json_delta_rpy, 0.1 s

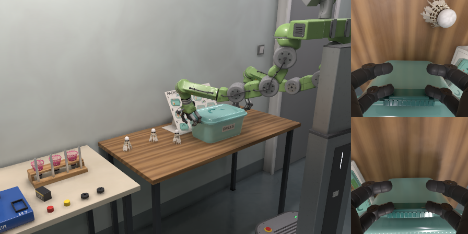R 551 59 132, -3 29 -96, -99 -12 0, 47, tips 18 -31 131, 18 31 130, -18 32 131, -18 -32 130. L 497 483 125, 4 -29 -96, 99 13 1, 47, tips 19 31 131, 18 -31 131, -18 -31 131, -18 32 130. Base. Camera -1054 1473 791, 83 -46 -32, -49 -87 -1

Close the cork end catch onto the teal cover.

{"left": {"position": {"x": 0.4, "y": -0.1, "z": 1.8}}}
